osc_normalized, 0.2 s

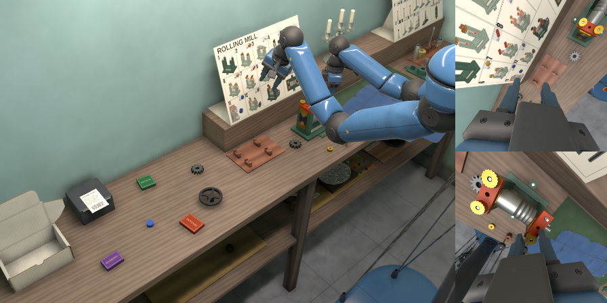R 639 -117 154, 0 0 -100, 72 -69 0, 31. L 696 177 317, 39 -2 -92, -88 -30 -36, 44. Base. Camera -271 1177 1224, 57 -48 -67, -64 -77 1

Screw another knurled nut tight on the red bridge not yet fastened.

[0.003, 0.000, 0.000, 0.001, 0.001, 0.622, 0.33, 0.000, 0.000, 0.000, 0.000, 0.000, 0.000, 0.07, 0.000, 0.000, 0.000]
